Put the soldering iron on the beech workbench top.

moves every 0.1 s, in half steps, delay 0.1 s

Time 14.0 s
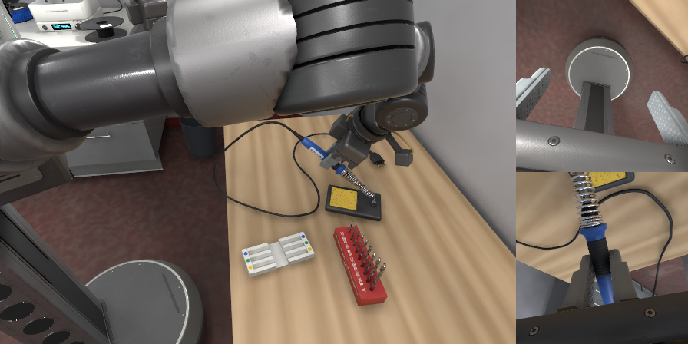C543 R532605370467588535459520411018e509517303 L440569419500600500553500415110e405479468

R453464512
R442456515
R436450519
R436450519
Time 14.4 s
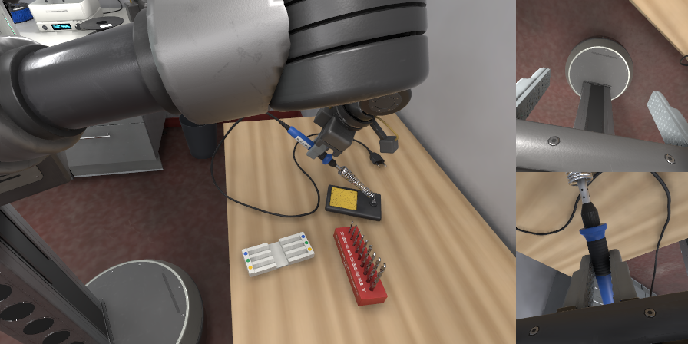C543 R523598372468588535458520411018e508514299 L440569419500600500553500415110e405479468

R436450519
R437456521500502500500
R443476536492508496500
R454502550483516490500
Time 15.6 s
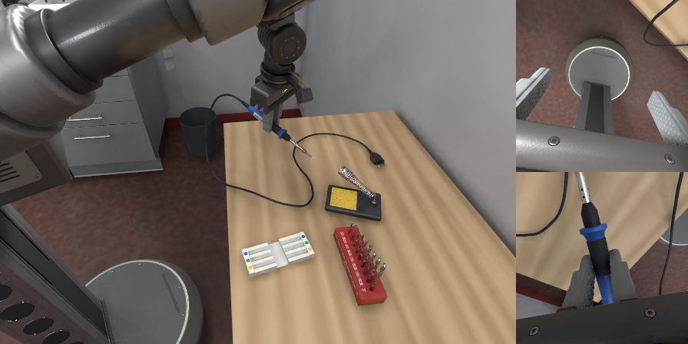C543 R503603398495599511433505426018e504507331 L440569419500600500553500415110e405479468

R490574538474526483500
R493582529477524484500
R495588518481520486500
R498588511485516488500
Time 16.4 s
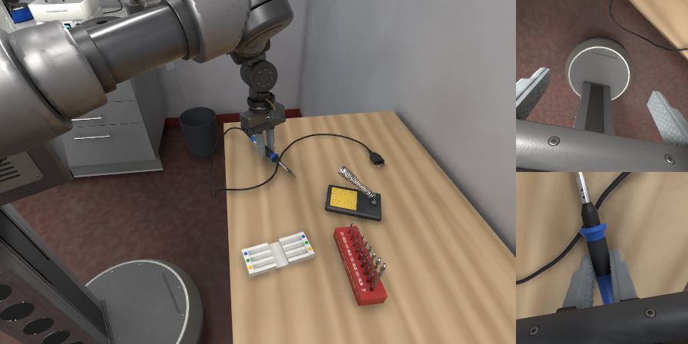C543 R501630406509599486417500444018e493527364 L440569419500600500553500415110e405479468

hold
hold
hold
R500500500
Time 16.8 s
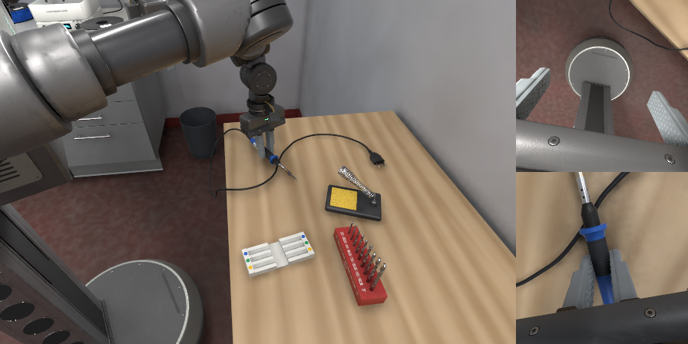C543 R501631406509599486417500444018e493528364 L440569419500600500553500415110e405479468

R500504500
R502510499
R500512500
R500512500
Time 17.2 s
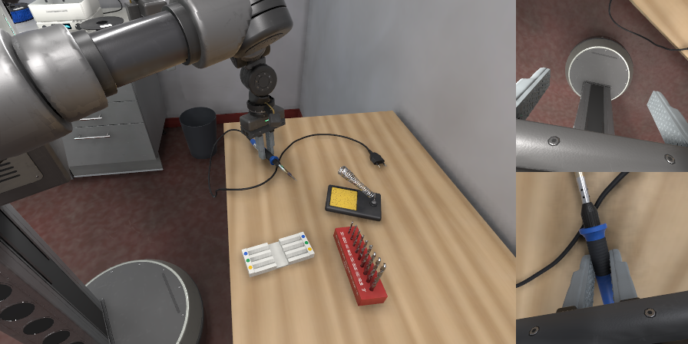C543 R501632406509599486417500444018e493529365 L440569419500600500553500415110e405479468

R500512500
R499514498
R500500500
hold
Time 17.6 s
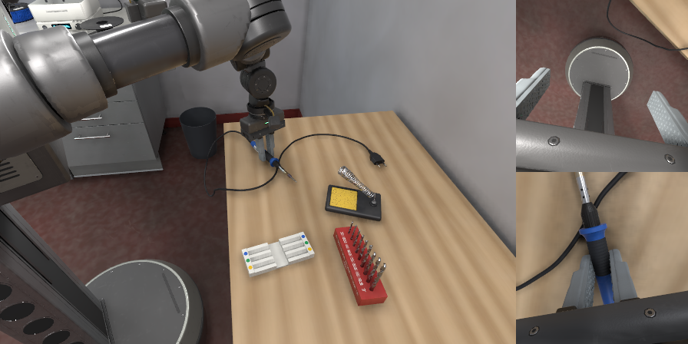C543 R501633406510598486417500444018e493531365 L440569419500600500553500415110e405479468

R500498500
hold
hold
hold
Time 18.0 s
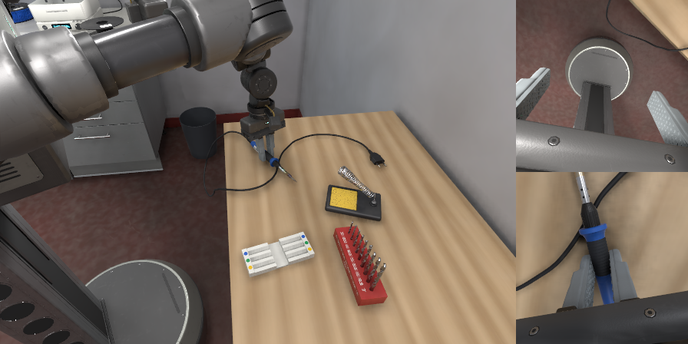C543 R501633406509599486417500444018e493530365 L440569419500600500553500415110e405479468

R500498500499500498524
hold
R500500500500502500500
hold
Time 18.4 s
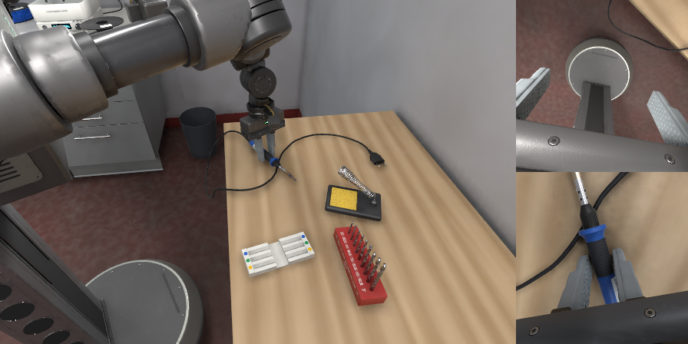C543 R501633406510598486417500444032e493530365 L440569419500600500553500415110e405479468

R499500498500500500517
R500488500
R498470501
R496442505
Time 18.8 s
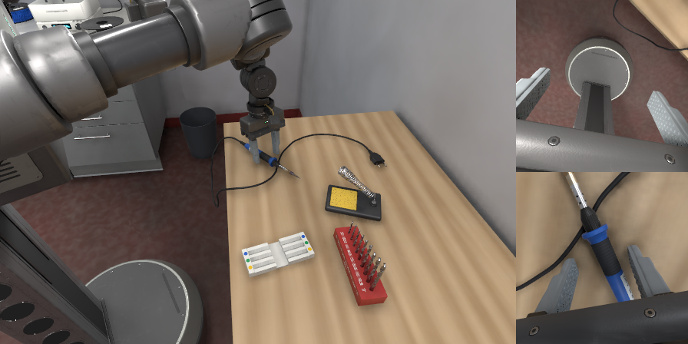C543 R501632406510598486417500444056e493530365 L440569419500600500553500415110e405479468

R496414505
R494396506
R493390507
R493408507
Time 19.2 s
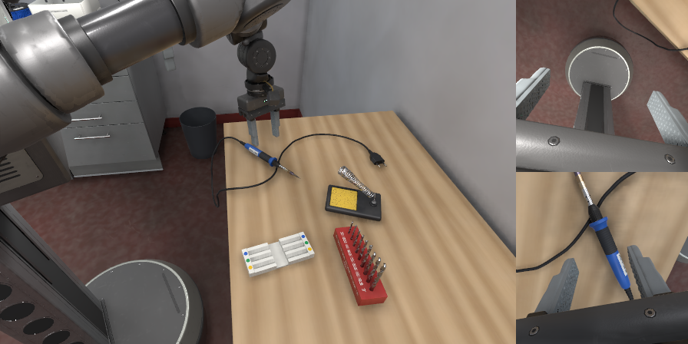C543 R500616407510598486417500444056e493520363 L440569419500600500553500415110e405479468

R496430505
R499460503
R501482502
hold
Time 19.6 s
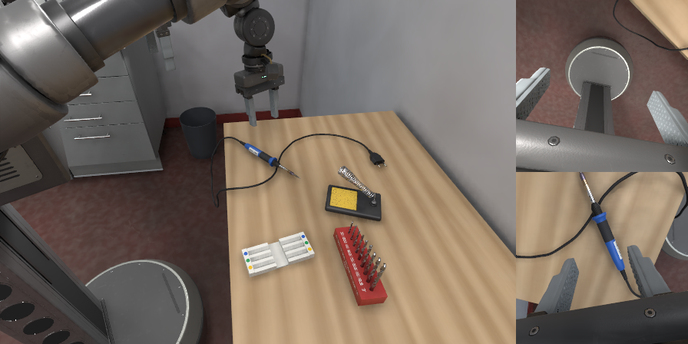C543 R500603408510598486417500444056e490510362 L440569419500600500553500415110e405479468

hold
hold
hold
hold
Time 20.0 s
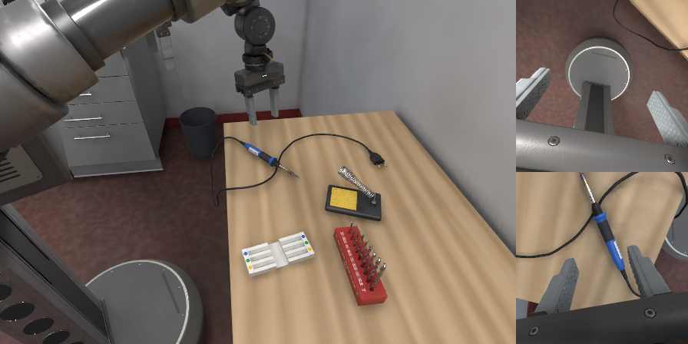C543 R500603408510598486417500444056e490510362 L440569419500600500553500415110e405479468

hold
hold
hold
hold
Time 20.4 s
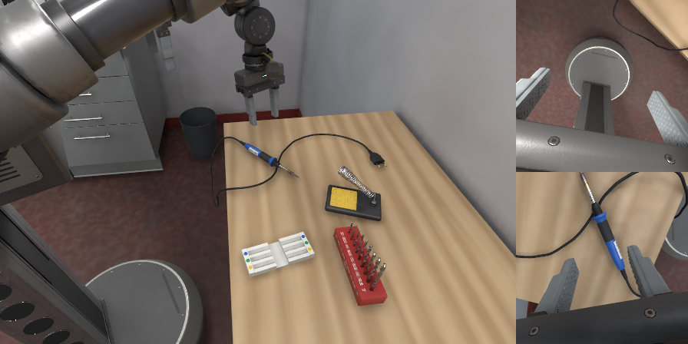C543 R500603408510598486417500444056e490510362 L440569419500600500553500415110e405479468

done
